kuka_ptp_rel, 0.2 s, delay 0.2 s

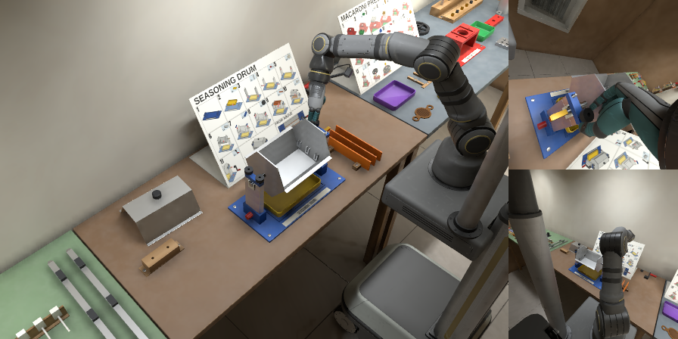R joints -46 28 -37 88 52 85 -119, 420 222 191, 2 0 -100, -45 89 -1, 17, tips 12 19 104, 12 61 105, 5 36 62. Torso joints 520. Base. Camera -236 1101 1116, 50 -48 -72, -70 -72 -1

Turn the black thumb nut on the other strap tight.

PTP_REL {A1 2.41, A2 4.43, A3 7.56, A4 -9.48, A5 -11.26, A6 6.85, A7 -12.61}
SET_torso({t1 1.0})
